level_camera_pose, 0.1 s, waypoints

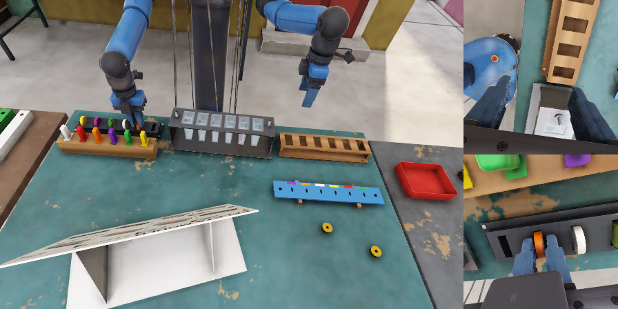R -278 650 639, 7 100 0, -100 7 3, 17. L 276 497 651, 0 100 0, -6 0 -100, 72. Base. Camera 692, 6 78 62, 100 -8 0
R431662410507600500400507503017 L569624413500600500494500400072 B500500500

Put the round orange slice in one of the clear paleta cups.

R430662410507600500400507503014 B499500500
